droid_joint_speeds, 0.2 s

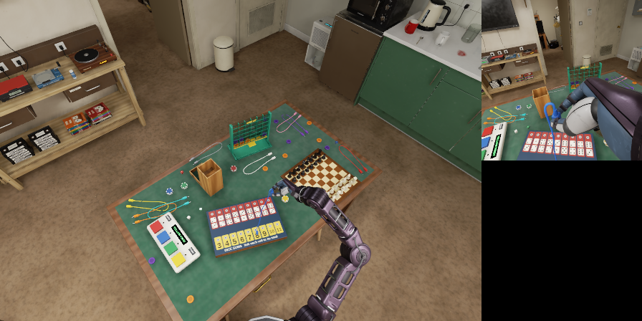R joints 151 63 -113 83 106 -69 69, 514 -303 487, 37 63 -68, 86 -51 0, 1, tips 12 30 105, 13 50 106, 6 37 55, -8 35 48, -18 35 44. Torso joints 539. Base. Camera 125 115 1472, 49 -32 -81, -55 -84 0

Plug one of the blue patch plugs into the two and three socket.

[0.01, -0.12, -0.24, -0.03, 0.08, 0.23, 0.01, 1.00, 0.000, 0.000, 0.000, 0.000, 0.000, 0.000, 0.000, 0.000, 0.000, 0.000, 0.000, 0.000, 0.000, 0.000, 0.000, -0.002, 0.000, 0.000, 0.00]
